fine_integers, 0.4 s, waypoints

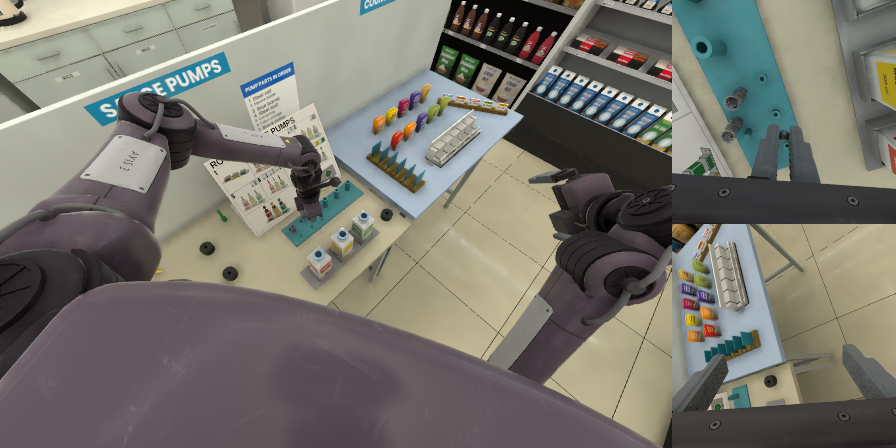R 494 -289 1192, 64 0 -77, -58 -65 -49, 110. L 508 233 874, 1 0 -100, -80 -60 0, 9. Base. Camera 120 22 1580, 47 15 -87, 31 -95 0
49382,-28901,119173,-24641,11282,-8977,11000,50819,23252,87376,-28115,13965,-72,940,0,0,0

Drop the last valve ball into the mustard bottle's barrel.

49380,-28932,119166,-24643,11284,-8976,11000,47682,15983,94006,-24510,19656,61,676,-4,-3,0
